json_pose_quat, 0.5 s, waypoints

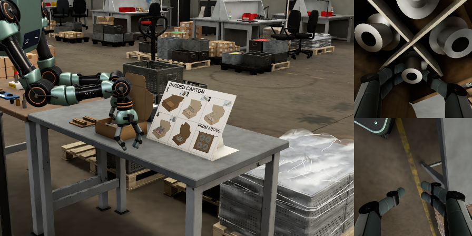R 561 -252 931, 12 -6 -99, 85 52 7, 29, tips 0 -24 145, 12 23 147, -12 23 147. L 468 297 869, 7 24 -97, -100 1 -7, 29, tips 0 23 145, 12 -23 146, -12 -24 146. Base. Camera 732 -1999 1548, 1 96 -28, 100 0 1
{"right": {"position": [0.561, -0.252, 0.931], "rotation": [0.065, 0.491, 0.869, 0.004], "gripper": 0.029, "thumb": [0.000, -0.024, 0.145], "index": [0.012, 0.023, 0.147], "middle": [-0.012, 0.023, 0.147]}, "left": {"position": [0.468, 0.297, 0.869], "rotation": [0.109, -0.701, 0.703, 0.060], "gripper": 0.029, "thumb": [0.000, 0.023, 0.145], "index": [0.012, -0.023, 0.146], "middle": [-0.012, -0.024, 0.146]}, "base": [0.000, 0.000, 0.000]}

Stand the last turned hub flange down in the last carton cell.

{"right": {"position": [0.561, -0.253, 0.931], "gripper": 0.030, "thumb": [0.000, -0.025, 0.146]}, "left": {"position": [0.468, 0.297, 0.868], "gripper": 0.035, "thumb": [0.000, 0.026, 0.145], "index": [0.012, -0.025, 0.146], "middle": [-0.012, -0.026, 0.146]}}
